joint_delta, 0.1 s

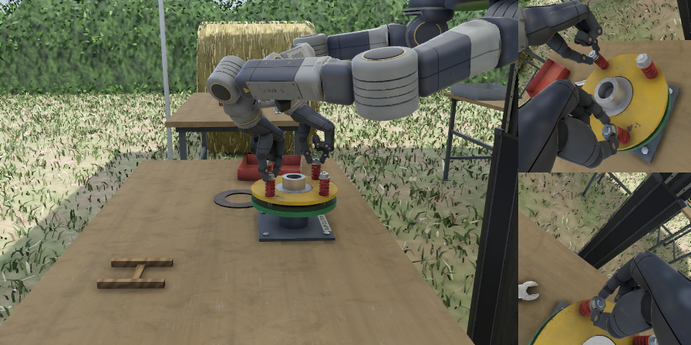R joints 15 82 -96 74 115 -102 -121, 383 -56 153, -1 0 -100, -100 -4 1, 6, tips 15 32 125, 15 62 126, 6 43 74, -10 40 66, -22 39 59. L joints 21 76 -84 57 112 -89 -93, 502 63 151, 0 0 -100, 59 80 0, 9, tips 16 -31 124, 16 -65 125, 6 -45 64, -10 -42 57, -23 -42 52. Torso joints 641. Base. Camera 552 992 424, -3 -96 -28, -100 3 -1

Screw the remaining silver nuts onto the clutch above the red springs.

R574485512543520585652494t500506498i501491497m500500499r500500499l500500500 L527519514542508498552507t500506500i500495500m500502503r500500502l500500501 B500500500
